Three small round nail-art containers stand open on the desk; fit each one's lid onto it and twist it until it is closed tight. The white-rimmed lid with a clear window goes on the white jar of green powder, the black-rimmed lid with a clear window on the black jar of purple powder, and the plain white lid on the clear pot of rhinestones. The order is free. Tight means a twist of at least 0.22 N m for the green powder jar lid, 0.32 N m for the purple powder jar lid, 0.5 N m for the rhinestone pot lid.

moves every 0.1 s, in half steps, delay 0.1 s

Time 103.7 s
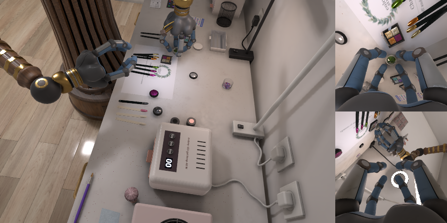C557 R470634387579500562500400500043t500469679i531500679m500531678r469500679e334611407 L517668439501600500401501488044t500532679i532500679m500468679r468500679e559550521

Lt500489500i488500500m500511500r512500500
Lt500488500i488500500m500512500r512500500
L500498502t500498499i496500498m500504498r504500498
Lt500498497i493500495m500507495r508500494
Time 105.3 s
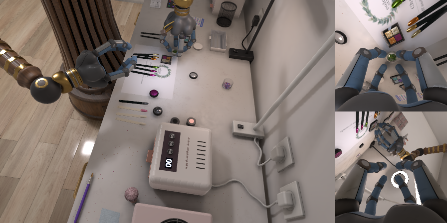C557 R470634387579500562500400500043t500469679i531500679m500531678r469500679e334611407 L518668439501600500401501488045t500533679i532500679m500468679r467500679e559550522

hold
hold
L498498502e501494496
L498496502
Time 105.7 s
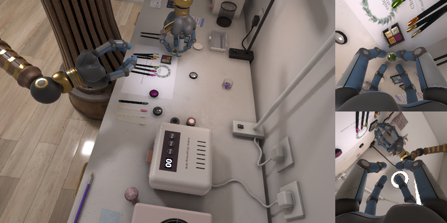C557 R470634387579500562500400500043t500469679i531500679m500531678r469500679e334611407 L518668439501600500401501488046t500533679i533500679m500468679r467500679e559550522

hold
hold
hold
L496498499
L493498495
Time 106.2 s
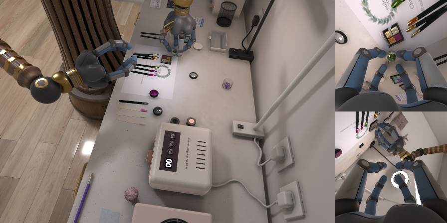C557 R470634387579500562500400500043t500469679i531500679m500531678r469500679e334611407 L517667439501600500401501488046t500533679i533500679m500468679r467500679e560549521

L491498496
L493500495
hold
hold
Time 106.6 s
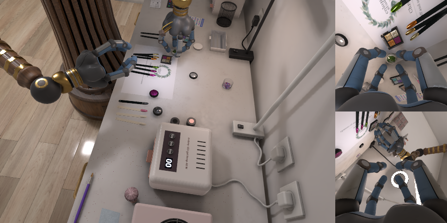C557 R470634387579500562500400500043t500469679i531500679m500531678r469500679e334611407 L516667437501600500401501488046t500533679i533500679m500468679r467500679e559550520

L498498502
hold
Lt500498500i496500500m500503500r502500500
L498498500t500492500i491500500m500508500r508500500
L496498501t500489500i487500500m500512500r511500500
Lt500488500i487500499m500512500r512500500
